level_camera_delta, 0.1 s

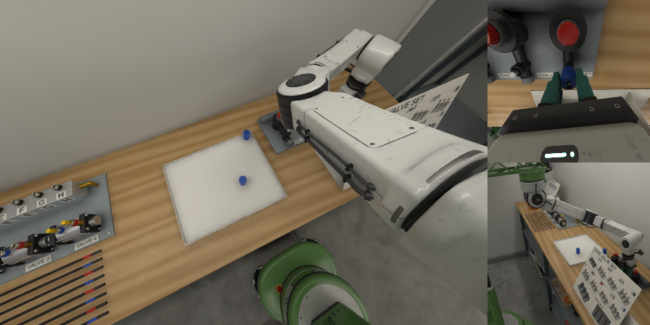R 381 537 454, 0 100 0, 82 0 57, 29. Base. Head -28 68. Camera 630, 0 93 37, 100 0 0

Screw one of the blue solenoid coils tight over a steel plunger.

R500501500500552500471 B500500500 E500499
